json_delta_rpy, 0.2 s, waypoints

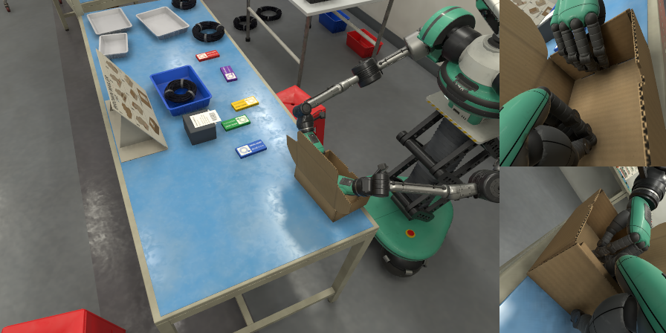R 610 -94 770, 22 22 -95, -18 97 18, 4, tips 15 40 122, 21 59 124, 4 59 124, -13 60 122, -27 62 109. L 605 52 766, 10 -16 -98, -53 83 -18, 0, tips 14 -48 122, 22 -49 125, 4 -47 123, -13 -51 122, -28 -53 109. Base. Camera 1191 616 1794, -26 -59 -76, -92 39 1

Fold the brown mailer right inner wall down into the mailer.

{"right": {"position": {"x": 1.3, "y": 4.6, "z": 3.9}, "rotation": {"roll": 4.6, "pitch": 0.7, "yaw": 1.0}, "grip": 0.00, "thumb": {"thumb_x": 3.7, "thumb_y": 26.7, "thumb_z": -13.0}, "index": {"index_x": -0.6, "index_y": -10.5, "index_z": -4.3}, "middle": {"middle_x": 0.3, "middle_y": -6.2, "middle_z": -3.1}, "ring": {"ring_x": 0.0, "ring_y": -2.3, "ring_z": -1.1}, "little": {"little_x": -0.1, "little_y": -0.2, "little_z": 0.0}}, "left": {"position": {"x": -1.5, "y": 2.1, "z": -16.3}, "rotation": {"roll": 0.9, "pitch": 0.5, "yaw": 0.0}, "thumb": {"thumb_x": 5.8, "thumb_y": -27.3, "thumb_z": -16.5}, "index": {"index_x": -3.5, "index_y": 17.4, "index_z": -8.9}, "middle": {"middle_x": 1.3, "middle_y": 6.5, "middle_z": -2.9}, "ring": {"ring_x": 0.0, "ring_y": -0.7, "ring_z": 0.0}, "little": {"little_x": -0.1, "little_y": -0.4, "little_z": 0.0}}, "base": {"forward": 0.0, "left": -0.1, "turn_left": 0.0}}
